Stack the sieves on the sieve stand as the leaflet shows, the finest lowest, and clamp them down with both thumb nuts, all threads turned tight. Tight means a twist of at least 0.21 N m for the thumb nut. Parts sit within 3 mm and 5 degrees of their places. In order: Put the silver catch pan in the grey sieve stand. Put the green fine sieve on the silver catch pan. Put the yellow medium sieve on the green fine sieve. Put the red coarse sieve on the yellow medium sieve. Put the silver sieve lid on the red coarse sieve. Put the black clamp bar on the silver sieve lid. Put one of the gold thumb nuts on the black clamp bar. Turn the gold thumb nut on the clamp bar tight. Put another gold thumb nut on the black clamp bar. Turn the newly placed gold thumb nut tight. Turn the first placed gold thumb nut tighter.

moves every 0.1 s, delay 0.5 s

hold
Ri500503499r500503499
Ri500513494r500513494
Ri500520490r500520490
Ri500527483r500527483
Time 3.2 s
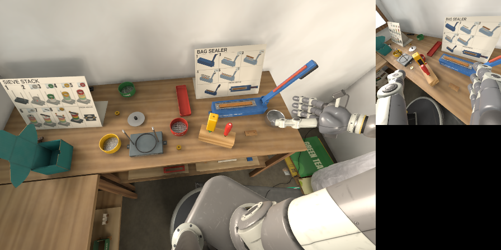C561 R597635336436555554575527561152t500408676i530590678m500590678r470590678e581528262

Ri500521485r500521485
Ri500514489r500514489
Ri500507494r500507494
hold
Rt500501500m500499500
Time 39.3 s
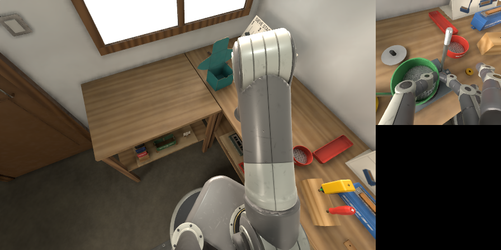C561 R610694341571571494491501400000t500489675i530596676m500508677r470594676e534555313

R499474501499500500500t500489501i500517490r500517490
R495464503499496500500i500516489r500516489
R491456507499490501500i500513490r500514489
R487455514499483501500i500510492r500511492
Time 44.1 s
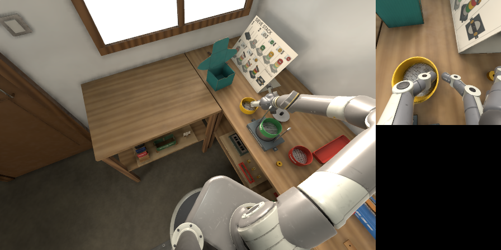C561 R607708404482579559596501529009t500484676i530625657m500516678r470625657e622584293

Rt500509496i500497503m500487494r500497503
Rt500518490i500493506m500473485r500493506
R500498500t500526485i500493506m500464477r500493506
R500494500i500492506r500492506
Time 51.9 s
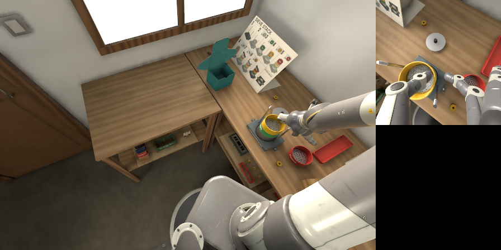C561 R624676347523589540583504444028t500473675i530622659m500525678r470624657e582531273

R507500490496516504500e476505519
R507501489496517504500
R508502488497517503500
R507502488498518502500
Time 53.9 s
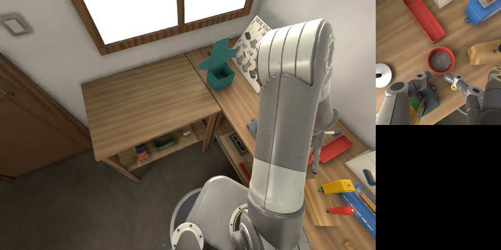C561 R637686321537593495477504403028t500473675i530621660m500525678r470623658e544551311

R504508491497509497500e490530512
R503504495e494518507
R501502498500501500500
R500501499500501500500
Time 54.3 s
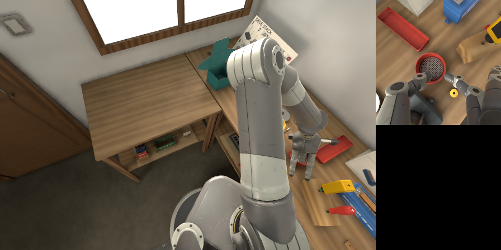C561 R640693314542589481453503412028t500473675i530621660m500525678r470623658e536568322

R500502499
hold
R500500499
hold
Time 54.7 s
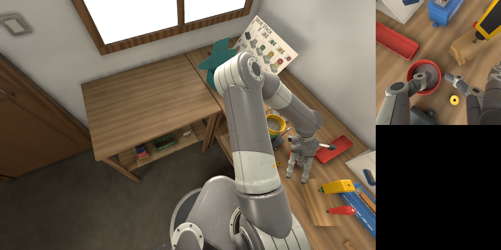C561 R642697310542586472442502419028t500473675i530621660m500525678r470623658e532580328

hold
R500501500500501500500i500503497
R499508499499501501500t500504500m500496500
R498515497499501501500
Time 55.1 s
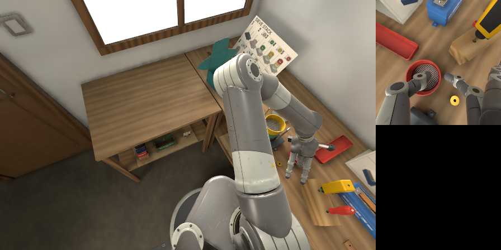C561 R642698310542586472441503419028t500473675i530621660m500525678r470623658e532581328

R498518497499502501500m500496500
R499517497t500504500m500496500
R499513498m500496500
R500509499500500501500t500504500m500496500
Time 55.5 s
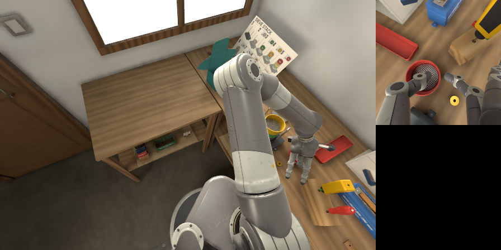C561 R642698309542586472440503420028t500473675i530621660m500525678r470623658e532581328

R500505500t500504500m500495500
R500503500m500496500
R500502500t500504500m500495500
Rm500495500
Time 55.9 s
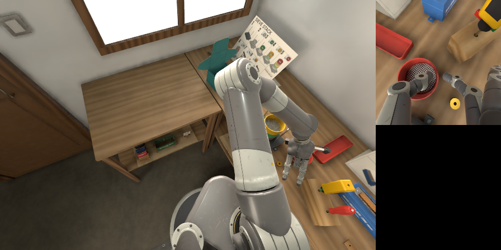C561 R641705308540586469439500421020t500477675i530620661m500520678r470623658e534587330

R500500500t500504500m500495500
Rt500504501m500495500
Rm500496500
Rt500499500m500499500
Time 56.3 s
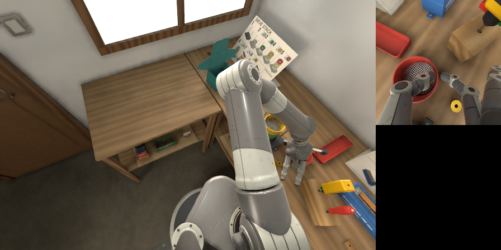C561 R641708308539586469439500421010t500481675i530620661m500515678r470623658e535588331

R500499500t500508496i500503498m500486493r500499500
R500497500t500518491i500499501m500472484r500496503
R500494500t500525487i500495504m500464477r500493506
R500491499i500492506m500466478r500494505
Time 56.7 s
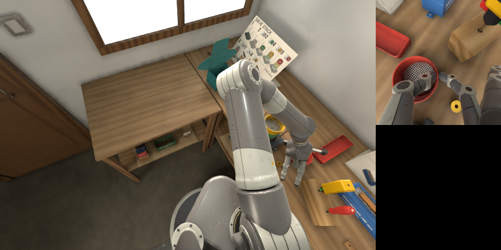C561 R641708308539587469439500421001t500485676i530620661m500509678r470623658e535588331

R500488499i500492506m500465478r500495504
R500485500i500492506r500495503
R500484501i500492505r500496503
R500486501i500493504r500497502
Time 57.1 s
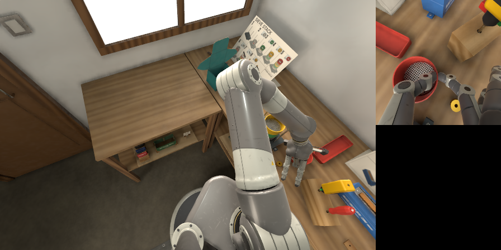C561 R641707308539587469439500421000t500486675i530621661m500506677r470617664e535588331

R500490500r500495503
R500494500i500494503r500498501
Ri500493504r500498501
Ri500493503r500497502
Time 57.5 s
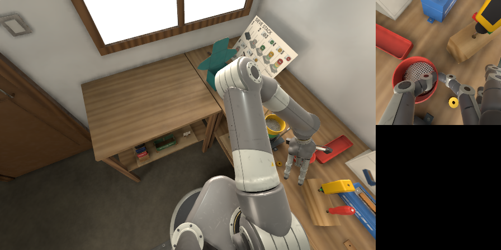C561 R641702308539587469439500421000t500487675i530611668m500506677r470610669e534585330

hold
R500499500i500496501
hold
Ri500498501r500501499
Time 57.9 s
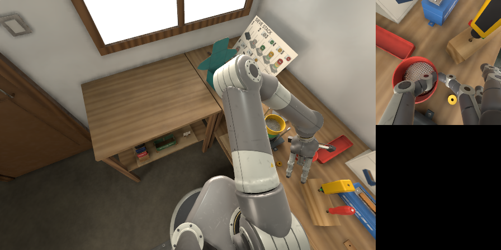C561 R641698308539587469439500421000t500487675i530604672m500506677r470606671e532582329

R498495501501499499500
R495486505502498498500
R491476511502497498500r500498501
R489468518501497499500
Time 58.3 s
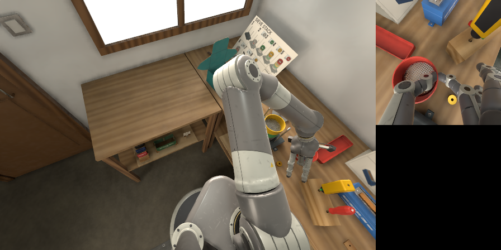C561 R641698308539587469439500421000t500487675i530596675m500506677r470603673e532582329

R489464524500497499500r500496502
R490464529500496500500
R490465533500494500500
R489467535500492500500r500497501
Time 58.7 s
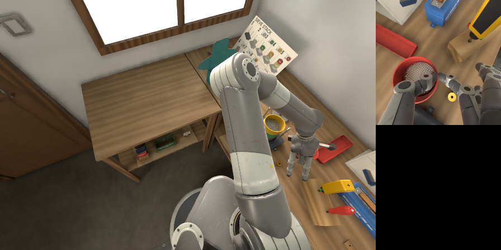C561 R640695309541586471440502420000t500487675i530595676m500506677r470604672e529580327

R486468535500490500500
R482469533500489500500e484483482
R478471529501488500500r500497501e482481478
R474476524501486499500e480481475
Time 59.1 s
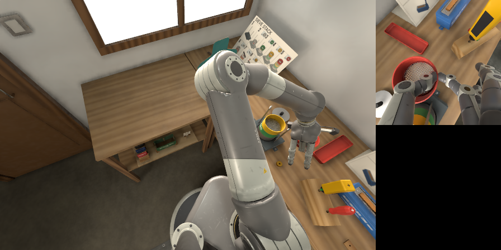C561 R635678321544586475446503416000t500487675i530595676m500506677r470600674e519574321

R472485516500485499500e480482475
R473497508500486500500e483485477
R477509501501488500500
R481521496501490500500
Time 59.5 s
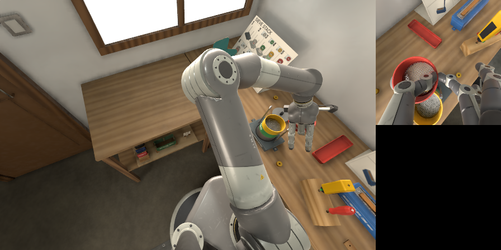C561 R627664336547586482460503409000t500487675i530595676m500506677r470597675e511567314

R487524494500492500500
R492520495500494500500
R496513497
R499506498501499500500
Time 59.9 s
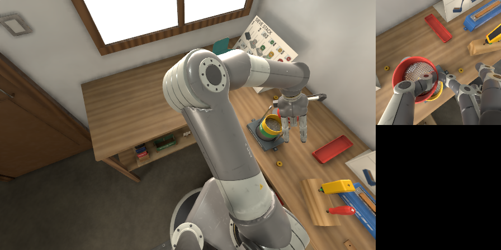C561 R616659343550586494480504402000t500487675i530595676m500506677r470595676e503560304

R500503499
R500501499
hold
hold
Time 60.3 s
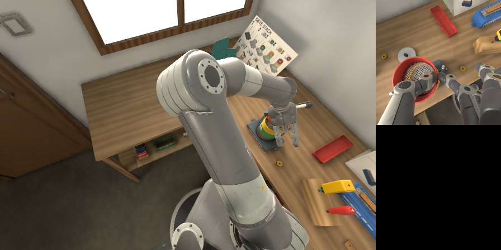C561 R610668341551586499491504400000t500487675i530595676m500506677r470595676e501558300

hold
hold
R499502499499500501500
R499504499497501501500
R499506499
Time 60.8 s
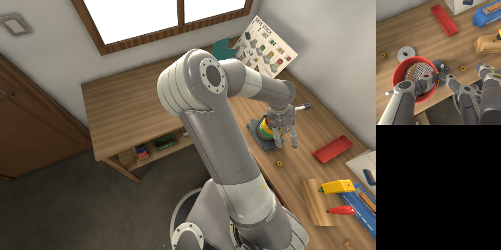C561 R610670340551586500492505400000t500487675i530595676m500506677r470595676e501557300

R499507499499500500500
R500507499
R501506499
R500505500
R499504500
R500503500
